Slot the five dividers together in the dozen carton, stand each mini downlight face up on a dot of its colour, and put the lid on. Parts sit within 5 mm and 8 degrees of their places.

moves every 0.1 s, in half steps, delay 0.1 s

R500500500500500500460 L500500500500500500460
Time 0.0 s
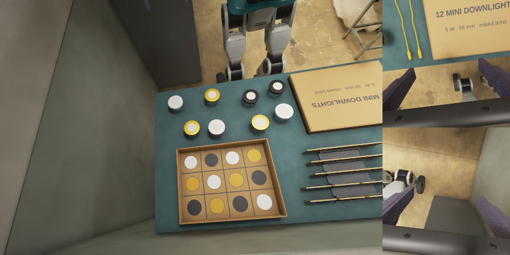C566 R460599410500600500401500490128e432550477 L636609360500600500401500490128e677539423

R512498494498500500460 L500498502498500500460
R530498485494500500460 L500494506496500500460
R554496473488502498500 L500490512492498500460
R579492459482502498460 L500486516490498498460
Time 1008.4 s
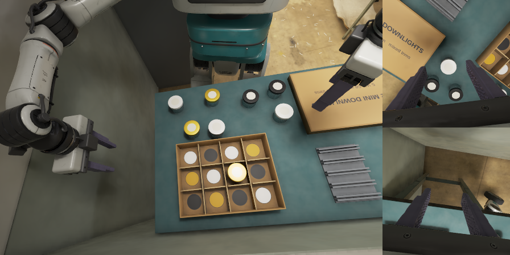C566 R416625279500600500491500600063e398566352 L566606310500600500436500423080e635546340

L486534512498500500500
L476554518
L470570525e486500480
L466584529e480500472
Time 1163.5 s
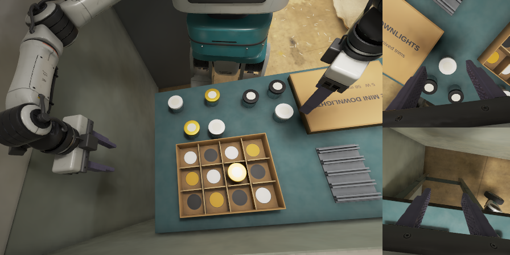C566 R416625279500600500491500600063e398566352 L564613312499600500436499423080e634547339

L512464490
L506482496
hold
hold
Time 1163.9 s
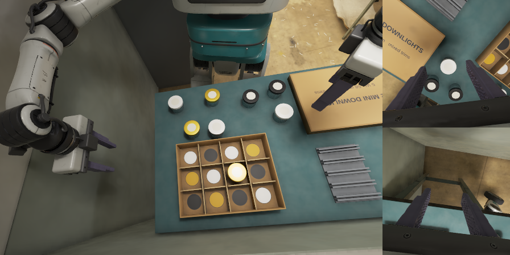C566 R416625279500600500491500600063e398566352 L566606310500600500436500423080e635546341

hold
L494516504
L486534510
L478554518
L470570525
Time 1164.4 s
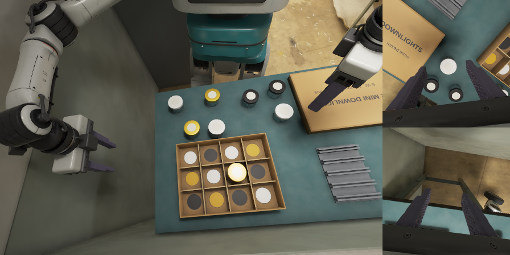C566 R416625279500600500491500600063e398566352 L565609311500600500436500423080e634546340

L466584529
L464592529e473506462
L470586525e473504464
L478572518
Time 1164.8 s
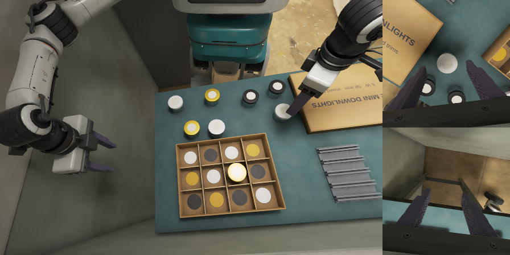C566 R416625279500600500491500600063e398566351 L558627317501600500436501423080e630548333

L488556510
L496540504
L498520500
hold
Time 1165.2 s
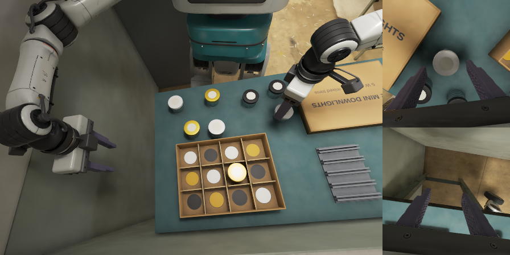C566 R416625279500600500491500600063e398566351 L555640320500600500436500423080e626550327

hold
hold
L506484496
L512466492
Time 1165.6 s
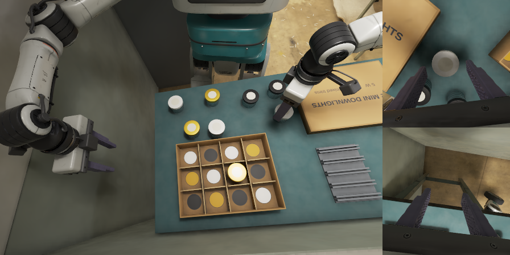C566 R416625279500600500491500600063e398566351 L555641320500600500436500423080e626550327

L518446486
L524430480
L528414476e525484538
L532406473e521482536
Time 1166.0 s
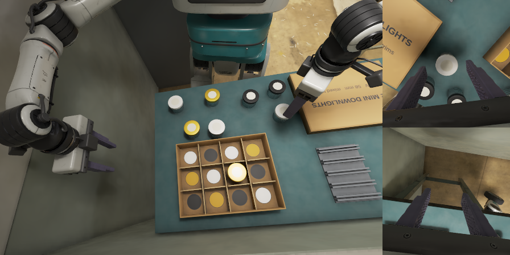C566 R416625279500600500491500600063e398566352 L559627316500600500436500423080e631549333

L530412475e514486528
L526426480e506488518
L518446484
L512464490
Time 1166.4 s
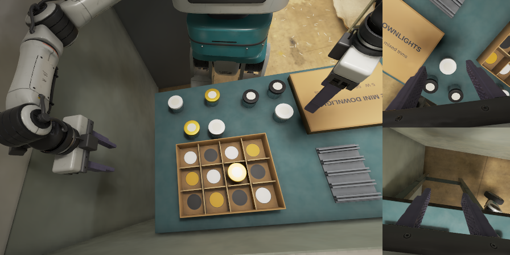C566 R416625279500600500491500600063e398566352 L565609311499600500436500423080e635546340

L508482496
hold
hold
hold
L492516504
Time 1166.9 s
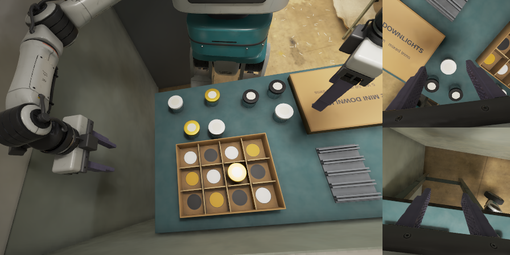C566 R416625279500600500491500600063e398566352 L567606310500600500436500423080e635546341

L486534510
L478554518
L470570525
L466584529e477502470
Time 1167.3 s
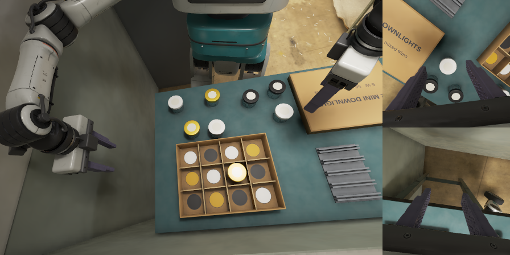C566 R416625279500600500491500600063e398566352 L564613312500600500436500423080e634546339

L464590529
L470584525
L480574518
L488558510
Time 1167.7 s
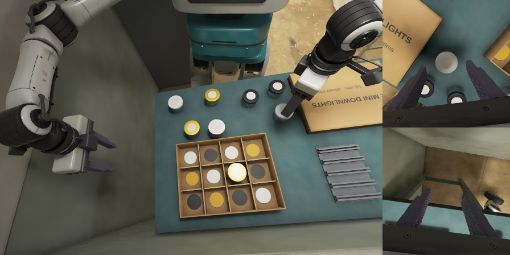C566 R416625279500600500491500600063e398566351 L556631318501600500436501423080e628548331

L494540504
L498520502
hold
hold
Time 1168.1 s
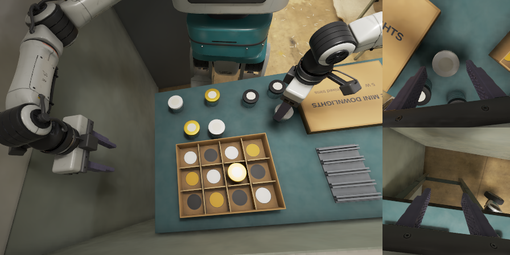C566 R416625279500600500491500600063e398566351 L555641320500600500436500423080e626551327

hold
hold
L506484496
L512466490
L518448484
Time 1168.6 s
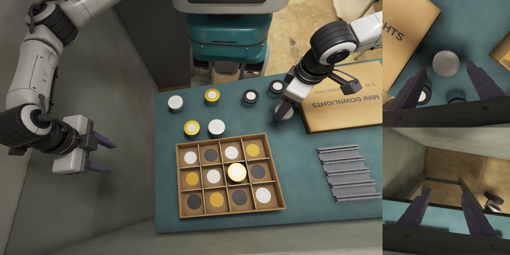C566 R416625279500600500491500600063e398566352 L555640320500600500436500423080e627551328

L522430480
L528414476
L532406473
L530412477
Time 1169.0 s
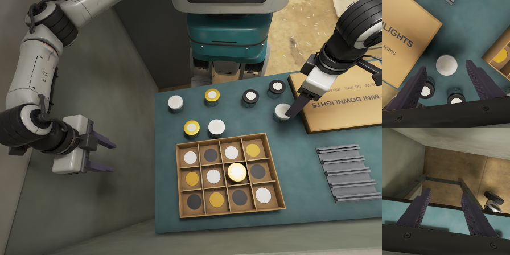C566 R416625279500600500491500600063e398566352 L560625315500600500436500423080e632549335

L526424480
L520444484e502484512
L512464490
L506482496
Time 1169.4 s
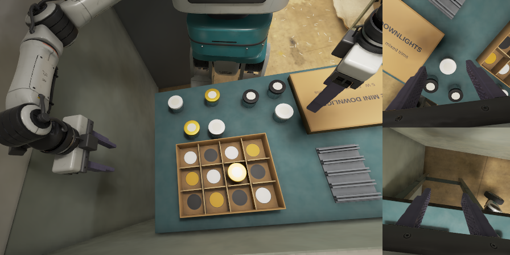C566 R416625279500600500491500600063e398566352 L566608311499600500436500423080e635547340

hold
hold
hold
L494516504
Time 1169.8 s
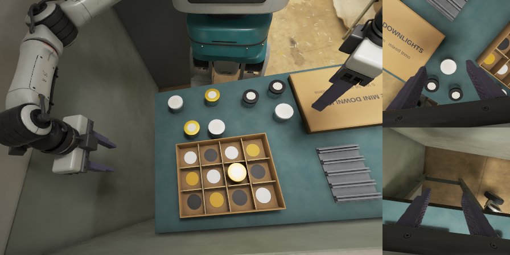C566 R416625279500600500491500600063e398566352 L566606310500600500436500423080e635546340

L486534510
L478554518
L470570525
L466584529
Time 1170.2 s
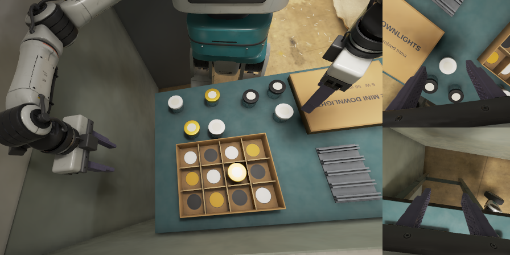C566 R416625279500600500491500600063e398566352 L563615313500600500436500423080e634547338

L466592529e473506464
L470586525e473506464
L478574518e475512468
L488556510
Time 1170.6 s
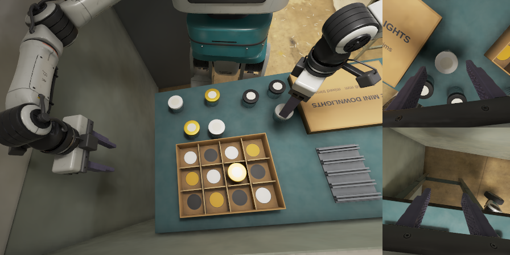C566 R416625279500600500491500600063e398566351 L556634319501600500436501423080e629548331

L494538506
L498520502
hold
hold
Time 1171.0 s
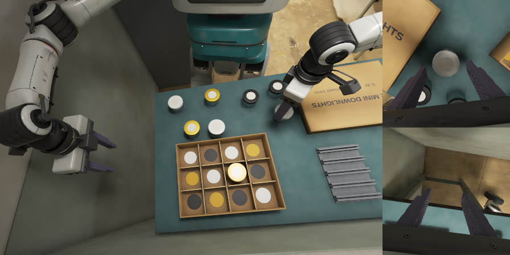C566 R416625279500600500491500600063e398566351 L555641320500600500436500423080e626551327

hold
L504484496
L510466490
L518446484
L524430480
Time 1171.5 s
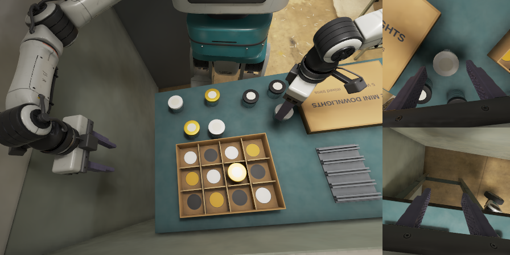C566 R416625279500600500491500600063e398566351 L556637319500600500436500423080e628551329

L530414475
L532406473e521482536
L530412477e512480528
L526426480
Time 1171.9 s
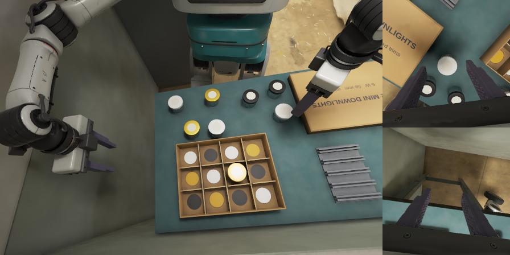C566 R416625279500600500491500600063e398566352 L562619314499600500436500423080e634548337

L520446484
L512464490
L506482496
hold
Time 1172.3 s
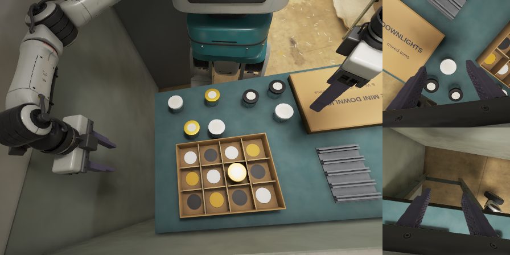C566 R416625279500600500491500600063e398566352 L566606310500600500436500423080e635546340

hold
hold
L492516504
L486532510
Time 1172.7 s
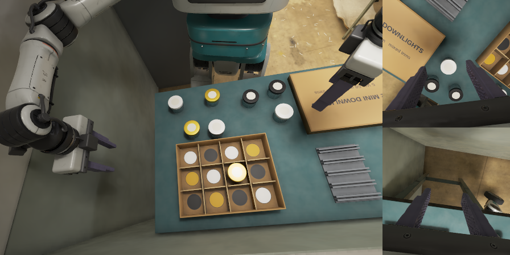C566 R416625279500600500491500600063e398566352 L566606310500600500436500423080e635546340

L478552518
L470570525
L466586529e482504472
L464592529e473502464
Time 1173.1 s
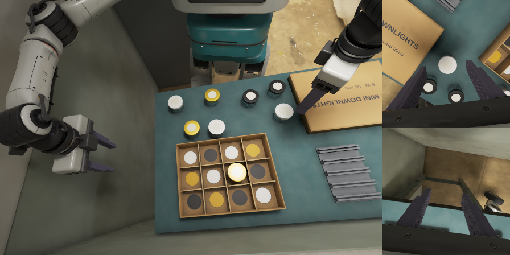C566 R416625279500600500491500600063e398566352 L561619315500600500436500423080e633547337

L470586525
L480574518
L488556510
L494538504
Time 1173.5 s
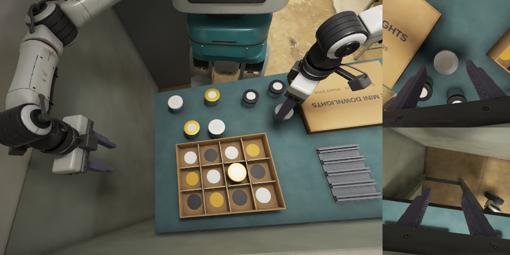C566 R416625279500600500491500600063e398566352 L555637319501600500436500423080e627549329

L498520500
L500506500
hold
hold
L504484496
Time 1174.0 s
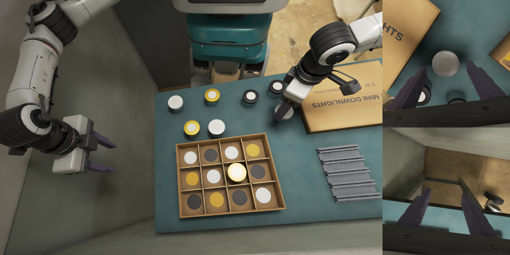C566 R416625279500600500491500600063e398566352 L555641320500600500436500423080e626551327

L512466492
L518446486
L524430480e521482534
L530414475
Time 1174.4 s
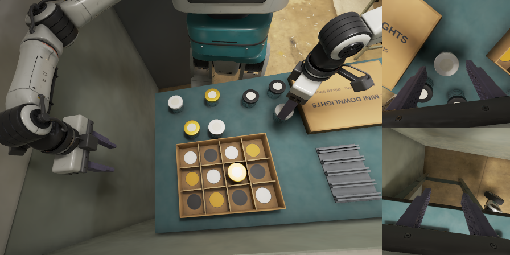C566 R416625279500600500491500600063e398566352 L557634318500600500436500423080e629550331

L532406473
L530414475
L526426480
L518444486
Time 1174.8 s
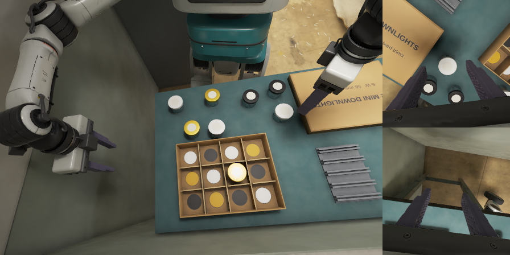C566 R416625279500600500491500600063e398566352 L563615313499600500436499423080e634548339

L512464490
L506482494
hold
hold
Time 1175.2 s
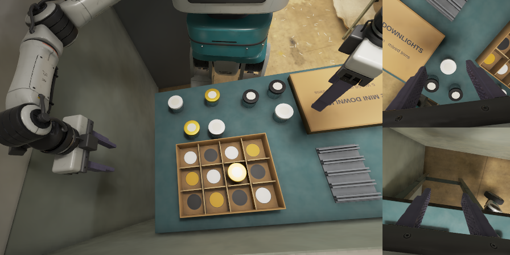C566 R416625279500600500491500600063e398566352 L566606310500600500436500423080e635547340

hold
L494516504e498494500
L486534510
L478552518
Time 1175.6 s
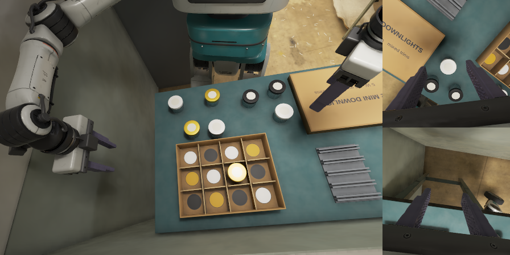C566 R416625279500600500491500600063e398566352 L565608311500600500436500423080e635546340

L470570525
L466586529
L465592531
L470586525e473506464
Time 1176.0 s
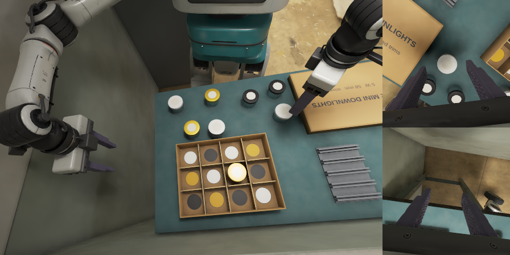C566 R416625279500600500491500600063e398566351 L559625316501600500436500423080e632547335

L480574518
L488554510
L494538504
L498520500
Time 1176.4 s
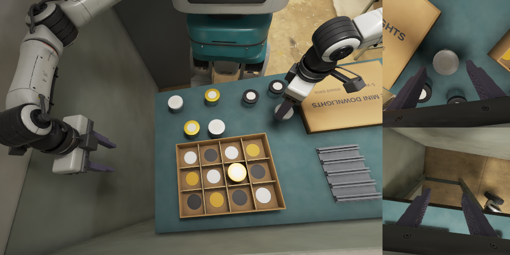C566 R416625279500600500491500600063e398566351 L555639320500600500436500423080e626550328

hold
hold
L506484496
L512468492
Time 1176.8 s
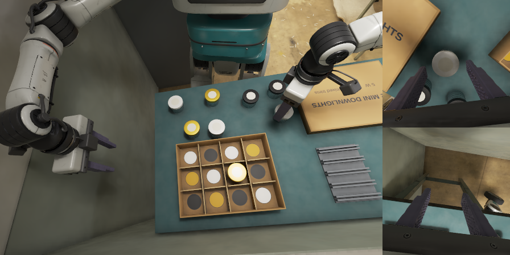C566 R416625279500600500491500600063e398566351 L555640320500600500436500423080e626551327

L518446486
L524430482
L528414476e523482538
L532406473
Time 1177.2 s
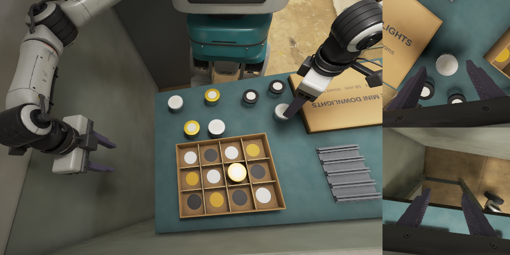C566 R416625279500600500491500600063e398566351 L559627316500600500436500423080e631549333

L530412475
L526426480
L518444484
L512462490
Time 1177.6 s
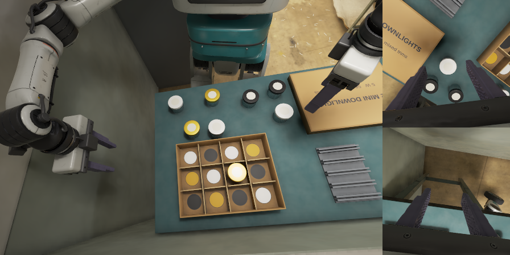C566 R416625279500600500491500600063e398566352 L565609311499600500436499423080e635547340

L506482494
hold
hold
hold
L494516506
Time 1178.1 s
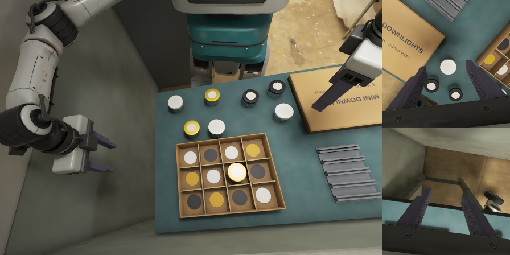C566 R416625279500600500491500600063e398566351 L566606310500600500436500423080e635546340

L486534512
L478554518e492498488
L470570525
L466584529
